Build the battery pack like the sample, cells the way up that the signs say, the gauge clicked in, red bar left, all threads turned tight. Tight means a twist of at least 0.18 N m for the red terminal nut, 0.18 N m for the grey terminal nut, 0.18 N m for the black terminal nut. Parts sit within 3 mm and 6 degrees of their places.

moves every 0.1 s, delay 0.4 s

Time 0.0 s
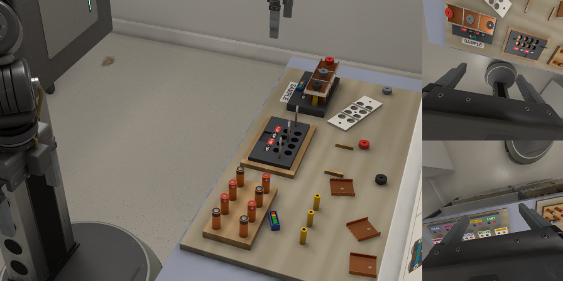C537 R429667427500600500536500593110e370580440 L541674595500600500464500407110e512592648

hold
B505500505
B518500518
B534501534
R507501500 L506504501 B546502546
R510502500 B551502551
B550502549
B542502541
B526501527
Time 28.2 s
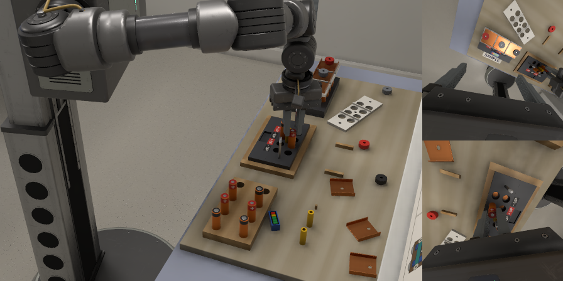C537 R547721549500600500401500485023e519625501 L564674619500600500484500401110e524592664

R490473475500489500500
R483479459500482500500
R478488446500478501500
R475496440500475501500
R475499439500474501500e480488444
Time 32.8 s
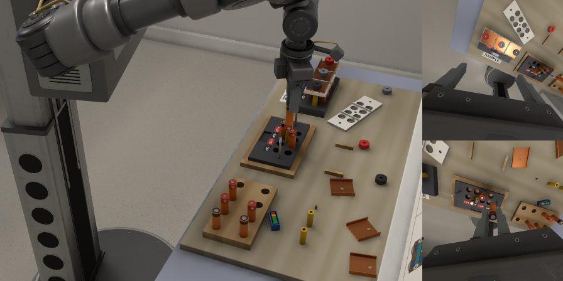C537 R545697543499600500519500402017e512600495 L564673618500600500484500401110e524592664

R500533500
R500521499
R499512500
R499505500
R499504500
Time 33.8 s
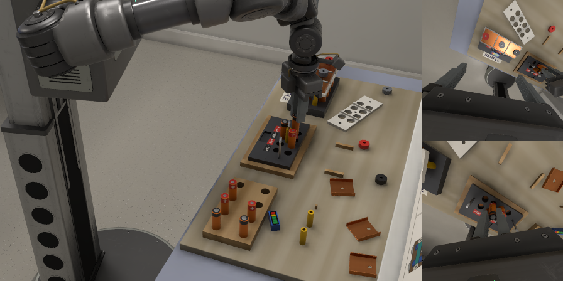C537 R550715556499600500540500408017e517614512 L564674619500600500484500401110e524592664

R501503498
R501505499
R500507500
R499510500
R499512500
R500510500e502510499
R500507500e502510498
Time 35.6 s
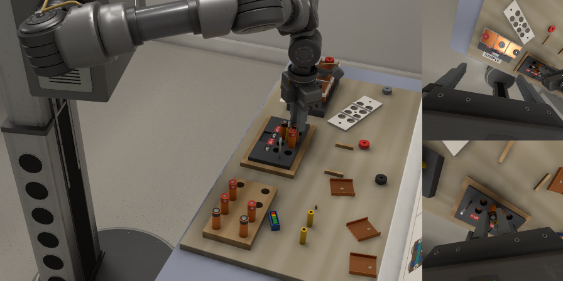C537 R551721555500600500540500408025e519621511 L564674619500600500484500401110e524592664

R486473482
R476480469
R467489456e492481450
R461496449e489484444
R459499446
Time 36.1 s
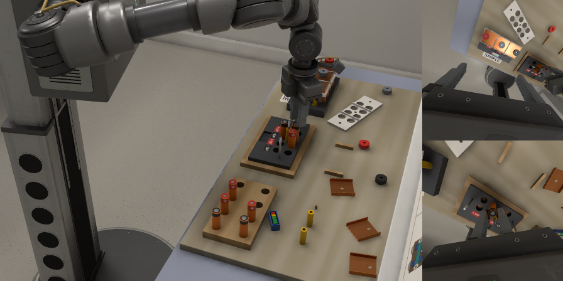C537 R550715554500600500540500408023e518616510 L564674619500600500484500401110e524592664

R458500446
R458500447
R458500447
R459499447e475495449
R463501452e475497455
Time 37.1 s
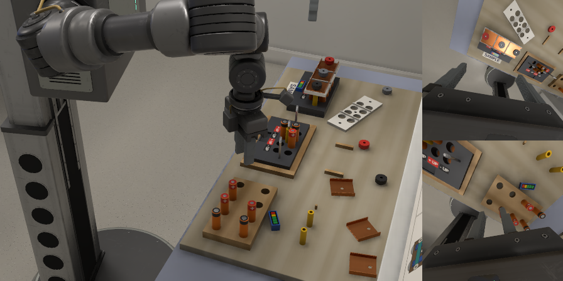C537 R515710509500600500540500408032e502606460 L564674618500600500484500401110e524592664

hold
hold
hold
R500508500
R501516500
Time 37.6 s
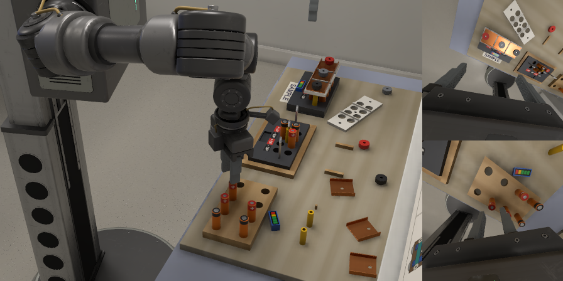C537 R509715502499600500540500408032e499611453 L564674619500600500484500401110e524592664

R500518500
R500514500500500500482
R499509500
hold
R500501500
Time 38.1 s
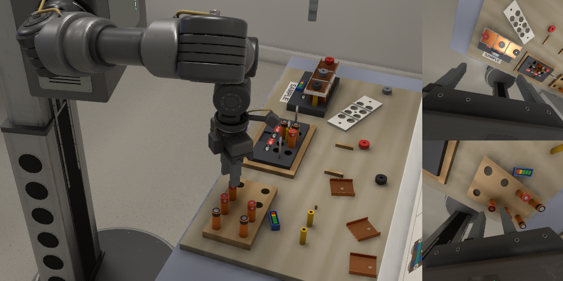C537 R509718502500600500540500408032e500613453 L564674619500600500484500401110e524592664

R500501500500500500495
hold
hold
hold
hold
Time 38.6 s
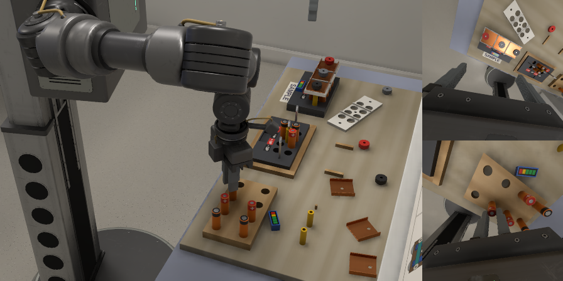C537 R509722502500600500540500408017e501617453 L564674619500600500484500401110e524592664

R501488500
R502477503
R510472516
R519477532
R529485548e522485546
R536491557
R538494562
R538495563
R537495561
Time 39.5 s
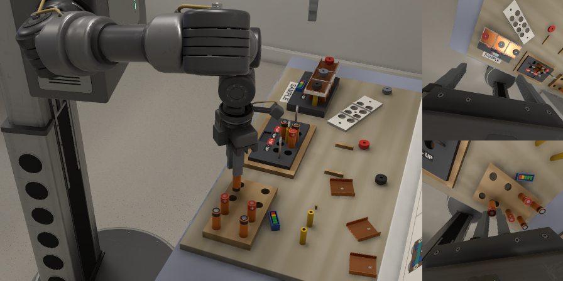C537 R512713508500600500540500408017e502610458 L564673618500600500484500401110e524592664

R535497557
R528504546e509506548
R520511533
R510512516
R503510505
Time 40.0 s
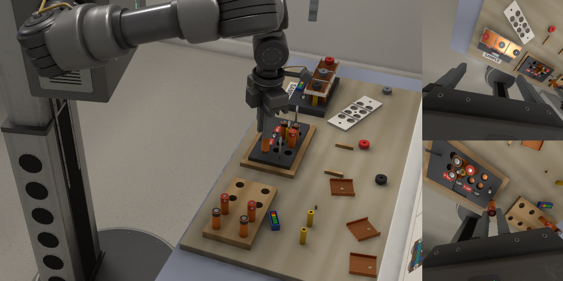C537 R531710536499600500540500408017e514609486 L564674618500600500484500401110e524592664

R500506499
R500505499
hold
hold
hold
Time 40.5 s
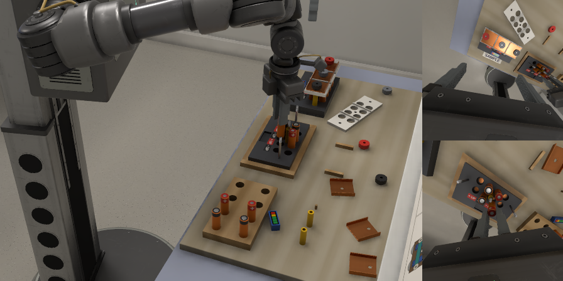C537 R539713551499600500540500408017e517613502 L564674619500600500484500401110e524592664

hold
hold
hold
R500502500500500499500
R500503500
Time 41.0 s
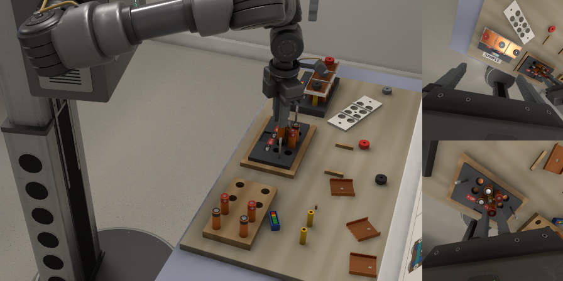C537 R539715551499600500540500408017e517614502 L564674619500600500484500401110e524592664

R500505499500500499500
R500506499
R499510499
R500512500
R500511500
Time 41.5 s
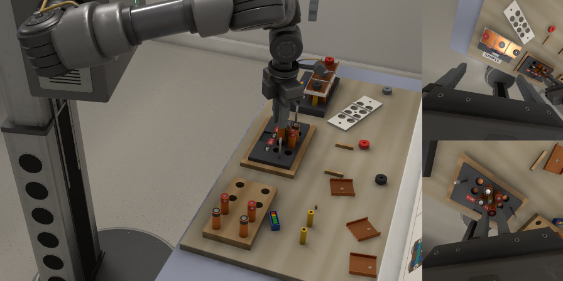C537 R539715551500600500540500408017e517615502 L564674619500600500484500401110e524592664

R500507500
hold
hold
R500500500
hold
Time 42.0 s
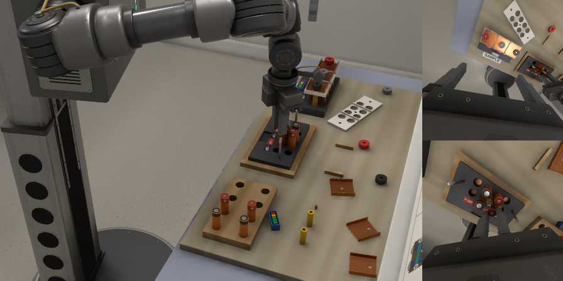C537 R539720550501600500540500408017e518618502 L564674619500600500484500401110e524592664

hold
R500500500500500500510
R500500500500500500506
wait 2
R499493499
R499482499
R497474491500499500509
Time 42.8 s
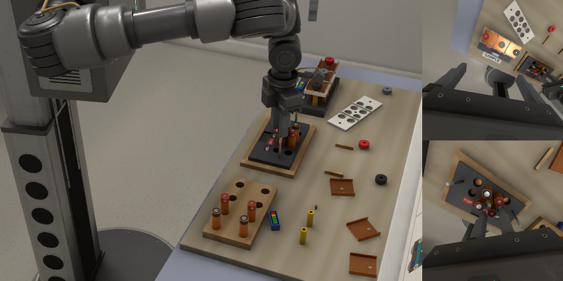C537 R539721550501600500540500408027e518619502 L564674619500600500484500401110e524592664

R493474479500497500500
R489480463500496500500
R485489448500494500500
R482497438500493501500e485489444
R480500434500492501500e481491442
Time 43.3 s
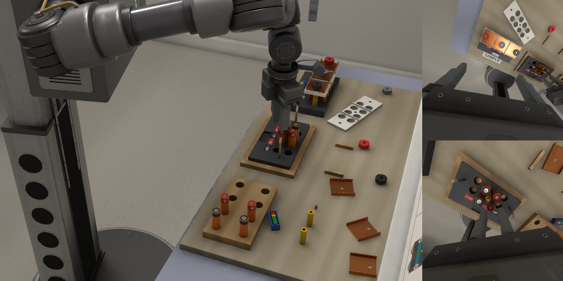C537 R539714548501600500540499409031e517614500 L564674619500600500484500401110e524592664

R480500435500493501500
R480499435500493501500
R480499436500493501500
R480499437500492501500e467506444
R483502444499493500500e468510449
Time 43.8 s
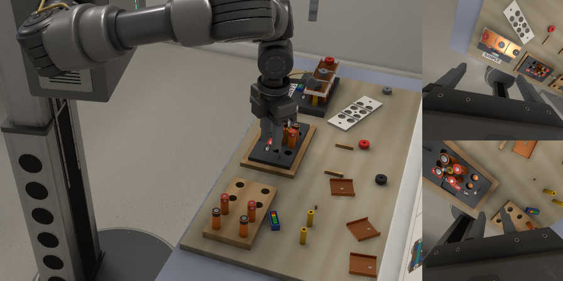C537 R531710522501600500550500414032e511608477 L564674618500600500484500401110e524592664

R486505453499495500500e473511461
R490510468499497500500e482513473
R495513483500498501500e492518484
R498513495e499518492
Re501511497
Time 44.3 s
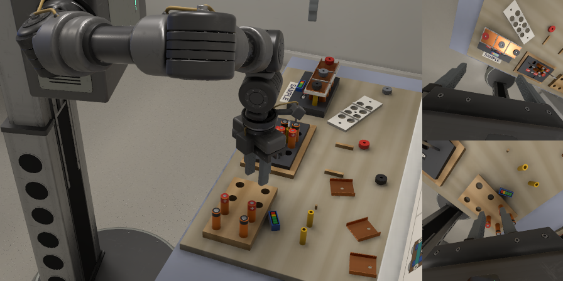C537 R521710492500600500560500420032e495609449 L564674618500600500484500401110e524592664

R500502500
hold
hold
hold
R500508500
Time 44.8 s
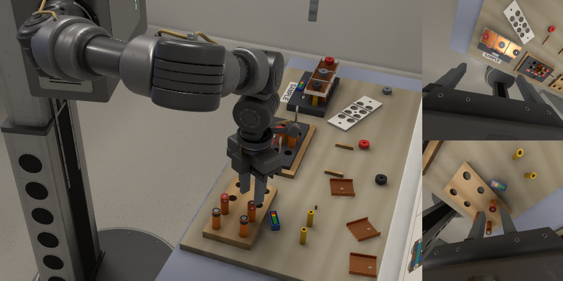C537 R519715486499600500562501422032e491616441 L564674618500600500484500401110e524592664

R500516500
R500519500
R500515500500500500482
R500509500
hold
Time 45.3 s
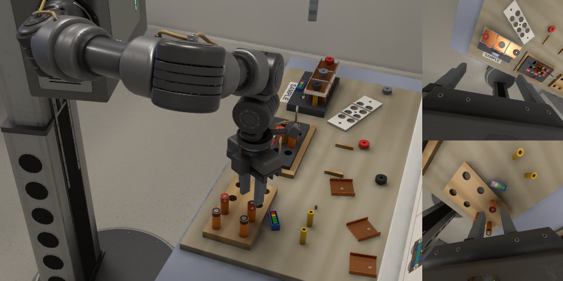C537 R519717486499600500562501422032e491616441 L564674619500600500484500401110e524592664

hold
R500500500500500499495
hold
R500500500500500500500
hold
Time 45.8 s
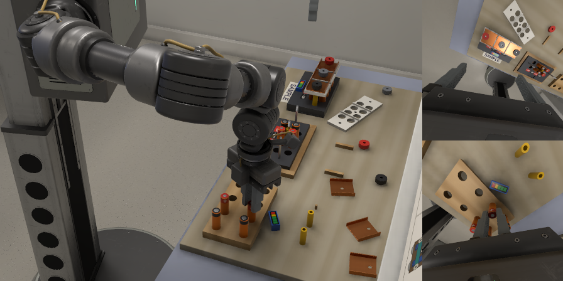C537 R519722486499600500562501422017e493621441 L564674618500600500484500401110e524592664

hold
hold
R500487500
R501474503
R506467515
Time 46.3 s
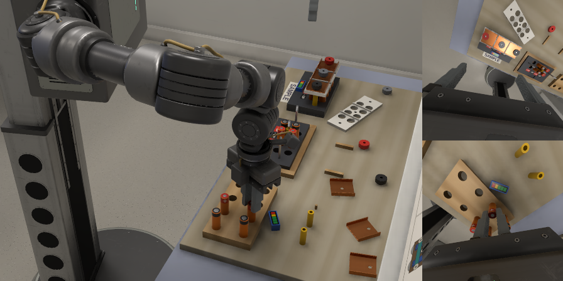C537 R519722486500600500562500422017e492621441 L564674618500600500484500401110e524592664

R512470530
R520474547e526479540
R525476558e531480551
R527477564e531482557
R527477564
R526477564
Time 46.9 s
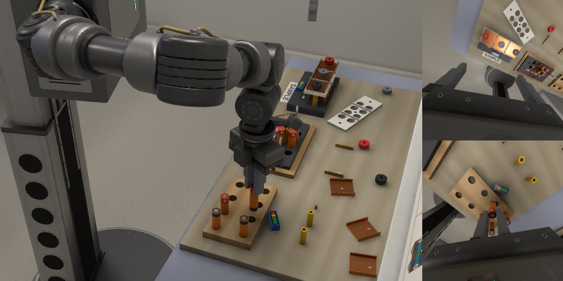C537 R521711491500600500562500421017e494614445 L564673618500600500484500401110e524592664

R526478564
R527478564
R528481564
R527491564
R526505562
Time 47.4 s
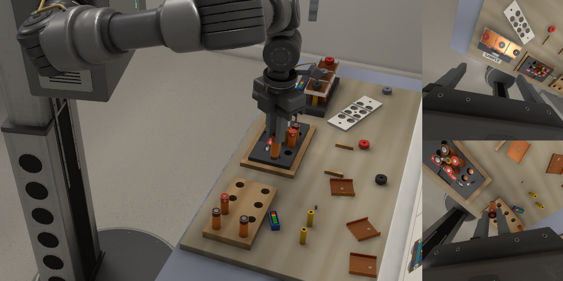C537 R534700520499600500562500421017e508606471 L564674619500600500484500401110e524592664

R521526550500500499500
R515544536
R509548519
R504541507
R501526500e503515504
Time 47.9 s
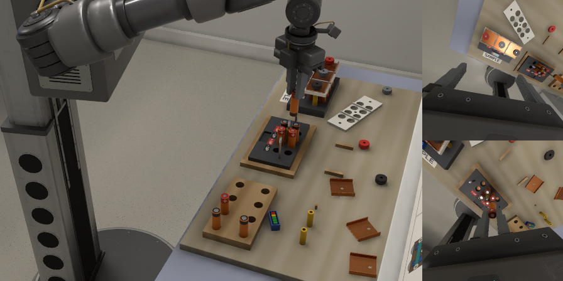C537 R548694551499600500562501422017e515605503 L564674619500600500484500401110e524592664

R499515499
R500507499
R500506500
hold
hold
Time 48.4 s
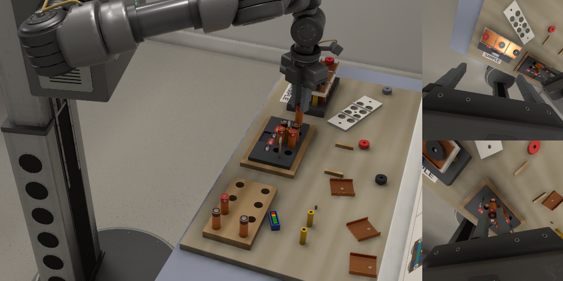C537 R552712562499600500562500422017e518619516 L564674618500600500484500401110e524592664

hold
hold
hold
R499501499
R499503499
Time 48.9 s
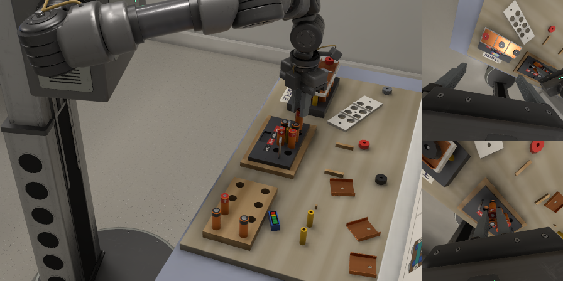C537 R552715562500600500562500422017e518620516 L564674618500600500484500401110e524592664

R499505499
R500506499
R500509500
R500512500
R499511500
R500507500
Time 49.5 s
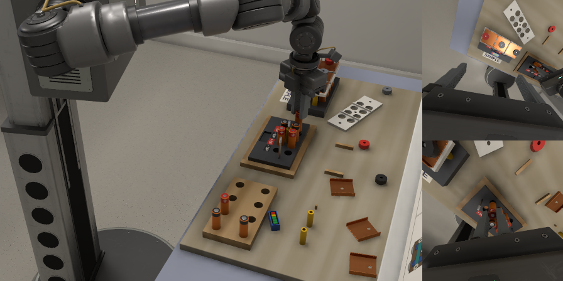C537 R552716561500600500562500422017e518621516 L564674618500600500484500401110e524592664

R500503500
hold
hold
R500500500500500500510
R500500500500500500506
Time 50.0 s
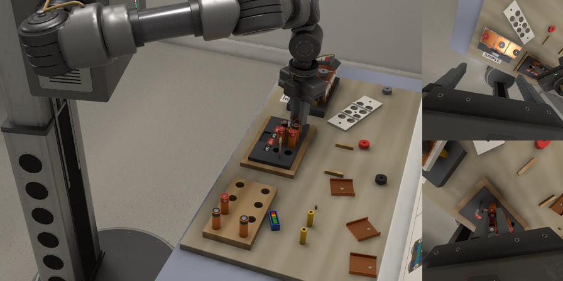C537 R552721561500600500562500422017e519624516 L564674618500600500484500401110e524592664

hold
hold
R499493499
R498481497500499500500
R491472486500497500509
R480473470500493500500
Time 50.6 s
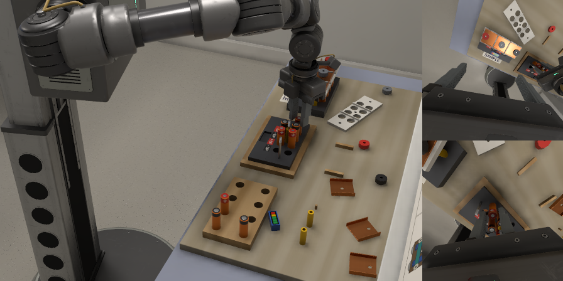C537 R552721561500600500562500422023e519625516 L564674619500600500484500401110e524592664

R469480453500490500500
R463490442500488501500
R459497437500487501500
R458500436500487501500e484489435
R458500437500486501500e479488436
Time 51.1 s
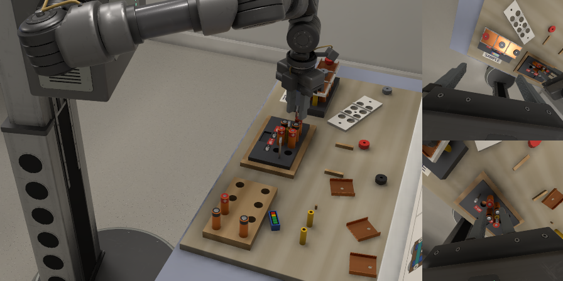C537 R549713556500600500565500424032e518617509 L564674619500600500484500401110e524592664

R458499437500486501500
R458499437500486501500
R458500437500487500500
R460502440500487500500
R463505445499488501500e465502450
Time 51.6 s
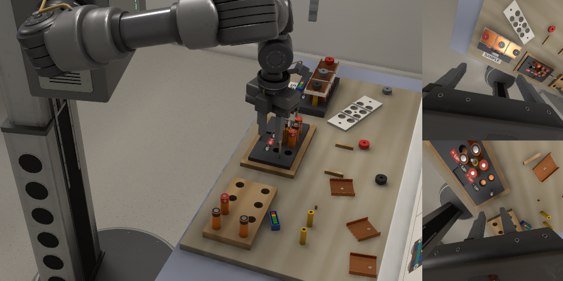C537 R530710528500600500580500440032e511610477 L564674618500600500484500401110e524592664

R472509459499491501500
R484514476
R493514490500498500500
hold
R500502500
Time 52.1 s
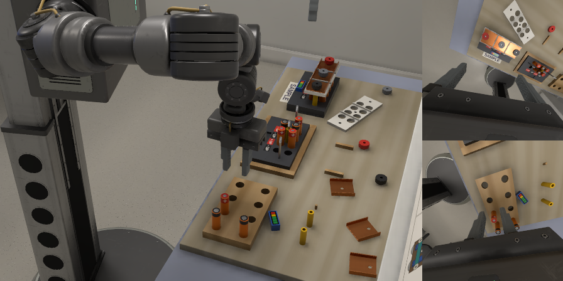C537 R510710499500600500591500459032e495610448 L564674618500600500484500401110e524592664

hold
hold
R500508500
R501516499e505517501
R501519499e504522497
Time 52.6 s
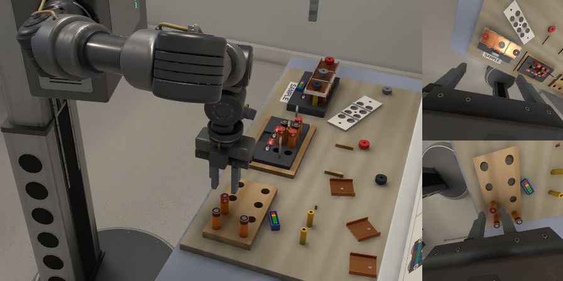C537 R506715492500600500593500463032e491613442 L564674618500600500484500401110e524592664

R501514499500500500482e502520496
R500508500500500500500
R499504501
hold
hold
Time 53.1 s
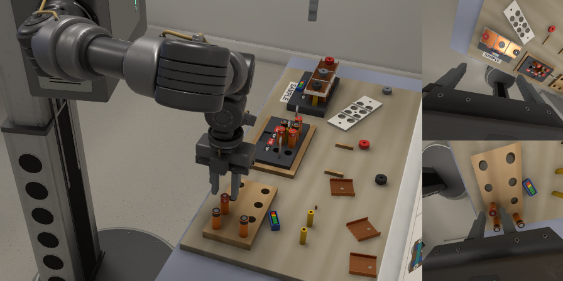C537 R506720492500600500593500463032e492618442 L564674619500600500484500401110e524592664

hold
R500500499500500500494
hold
hold
hold
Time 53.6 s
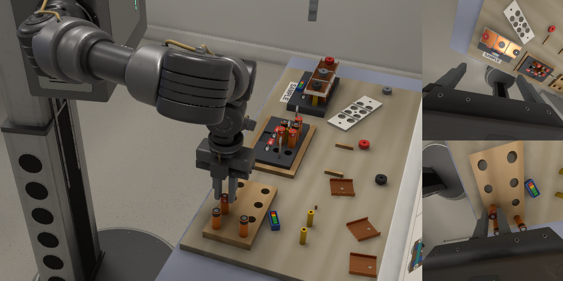C537 R506722492500600500593500463017e493621442 L564674619500600500484500401110e524592664

R500488500
R500477501
R504472508500498500500
R508475517500495500500
R518480533500490500500
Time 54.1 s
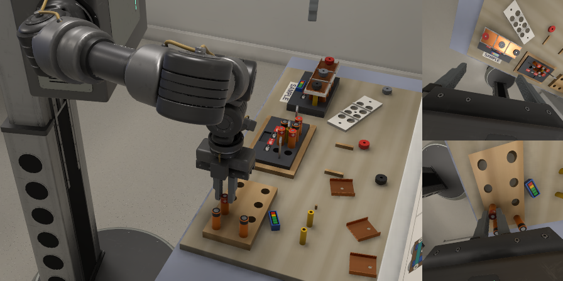C537 R506722492500600500593500463017e493621442 L564674619500600500484500401110e524592664

R526484547500485500500
R531486557500482500500e533485554
R532485560500482500500e530485559
R532484561500482500500e526487560
R531484561500481500500e522490559
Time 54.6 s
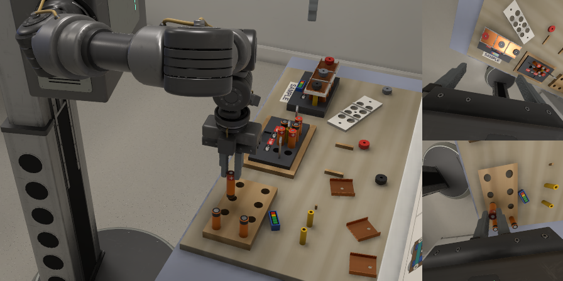C537 R511710500500600500596500471017e495613446 L564673618500600500484500401110e524592664

R532485560500481500500e518491559
R532485560501481499500e513490560
R532485560501482499500e509491561
R531486560500482499500e506495562
R529491555500483500500e504500560
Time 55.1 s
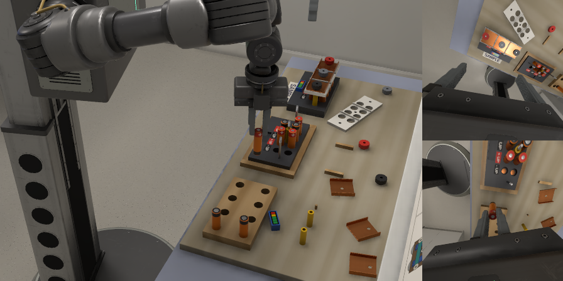C537 R526703529499600499600501502017e509607474 L564674618500600500484500401110e524592664

R525500548500485500500
R518518533501489499500
R511535519501494499500
R505540506
R502534501500499500500
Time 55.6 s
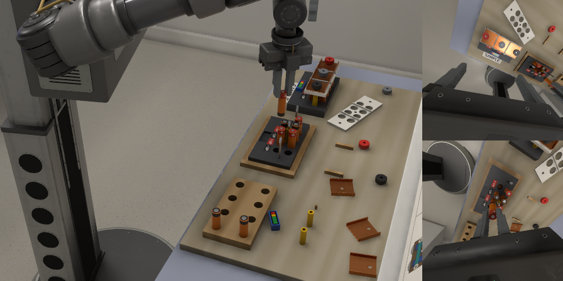C537 R541697557499600499595501532017e514604504 L564674619500600500484500401110e524592664

R500522499
R499512500
R499506500
R499505500
R500503499
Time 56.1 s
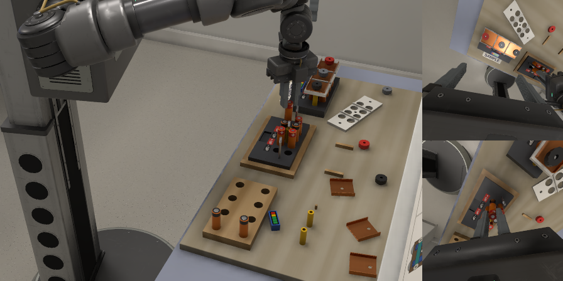C537 R546712564499600500592501540017e517614516 L564674618500600500484500401110e524592664

hold
hold
hold
hold
hold
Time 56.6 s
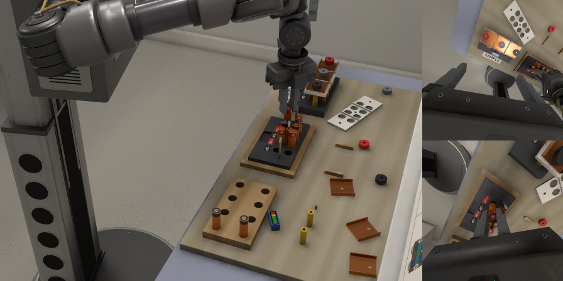C537 R546715565500600500592501540017e517617517 L564674618500600500484500401110e524592664

R500501500
R500503500
R500505500
R500507500
R500510500
R500512500
R500510500
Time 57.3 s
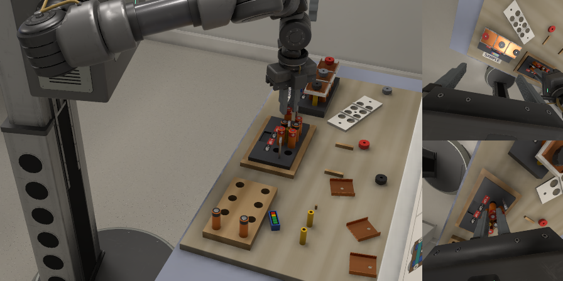C537 R546716565499600500592501540017e518618517 L564674619500600500484500401110e524592664

R500507500
hold
hold
hold
R499501500500500500510
